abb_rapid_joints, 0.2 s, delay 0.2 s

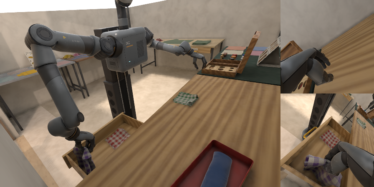R joints 25 115 -88 109 146 -37 -132, 171 -538 816, -1 -24 -97, 2 97 -24, 0, tips 17 37 123, 24 53 125, 6 53 125, -13 48 121. L joints -48 59 21 132 32 -39 38, 411 471 963, 21 3 -98, -96 -19 -21, 28, tips 17 -25 124, 26 -69 125, 6 -69 125, -15 -69 121. Torso joints 705. Base. Camera 749 -716 1379, -58 66 -47, 78 61 -11
T_ROB_R: MoveAbsJ [25.3,115.3,-88.2,109.2,146.4,-37.4,-132.5], vmax, fine, tool0;
T_ROB_R: g_MoveTo 0.0;
T_ROB_R: Set_thumb [16.9,36.7,122.8];
T_ROB_R: Set_index [24.0,52.9,124.9];
T_ROB_R: Set_middle [5.6,52.6,124.7];
T_ROB_R: Set_ring [-12.7,47.9,120.5];
T_ROB_L: MoveAbsJ [-48.0,58.8,21.0,132.1,32.2,-39.0,38.5], vmax, fine, tool0;
T_ROB_L: g_MoveTo 27.9;
T_ROB_L: Set_thumb [16.9,-24.6,123.6];
T_ROB_L: Set_index [25.5,-68.8,124.7];
T_ROB_L: Set_middle [5.6,-69.1,124.7];
T_ROB_L: Set_ring [-14.6,-69.3,121.1];
Set_torso [705.3];
Set_base [0.0,0.0,0.0];

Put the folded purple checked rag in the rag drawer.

T_ROB_R: MoveAbsJ [23.2,114.7,-87.0,117.5,137.2,-28.7,-122.4], vmax, fine, tool0;
T_ROB_R: Set_thumb [20.1,60.3,112.9];
T_ROB_R: Set_index [23.1,38.0,118.5];
T_ROB_R: Set_middle [5.6,44.6,120.5];
T_ROB_R: Set_ring [-12.9,48.6,121.2];
T_ROB_L: g_MoveTo 28.0;
T_ROB_L: Set_thumb [16.8,-24.7,123.6];
T_ROB_L: Set_index [25.3,-68.8,124.7];
T_ROB_L: Set_middle [5.6,-69.0,124.7];
T_ROB_L: Set_ring [-15.0,-69.6,121.3];
